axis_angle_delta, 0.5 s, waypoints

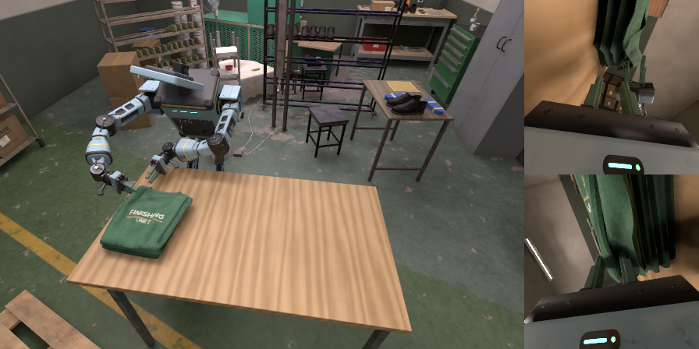R 700 -100 93, 20 93 -30, -8 -29 -95, 27. L 573 -97 65, 94 -23 -25, 25 -6 97, 31. Base. Camera 1582 641 1045, -75 -10 -65, -14 99 1

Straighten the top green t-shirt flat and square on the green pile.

right position: 0.0 0.2 0.1; gripper: 2.1
left position: 0.0 0.0 0.0
base: 0.0 0.0 0.0
